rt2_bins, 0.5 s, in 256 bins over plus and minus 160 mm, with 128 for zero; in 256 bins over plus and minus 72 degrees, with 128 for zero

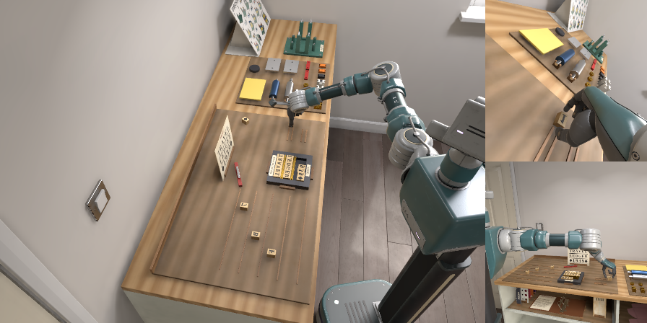R 260 -702 899, -1 0 -100, -21 -98 0, 21, tips 15 21 124, 16 72 125, 6 44 74, -10 40 66, -21 39 59. Base. Camera 623 488 2030, -8 -65 -75, -99 14 -2

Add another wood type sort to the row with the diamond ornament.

0 128 129 127 128 128 128 227 128 132 128 127 125 128 128 128 128 128 128 128 128 128 128 128 128 128
